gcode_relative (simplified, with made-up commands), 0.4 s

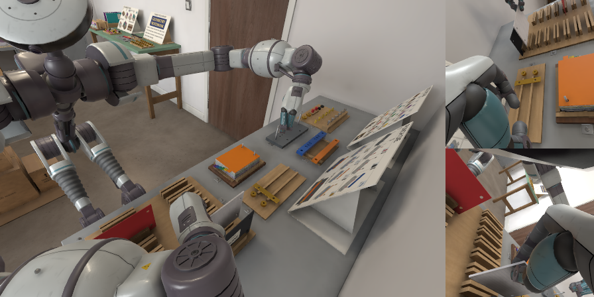R 761 11 147, -5 56 -83, -93 28 24, 0, tips 22 48 153, 27 66 155, 9 54 79. L 713 488 161, 0 0 -100, -38 93 0, 12, tips 24 -35 133, 26 -81 135, 8 -54 93. Base. Camera 948 -196 584, -47 63 -62, 77 64 6

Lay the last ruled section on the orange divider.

T1 G91 G1 X-13.3 Y16.6 Z54.5 A-1.3 B-5.3 C0.5 S0.5
T2 G91 G1 X0.0 Y0.0 Z0.0 A0.0 B0.0 C0.0 S11.9
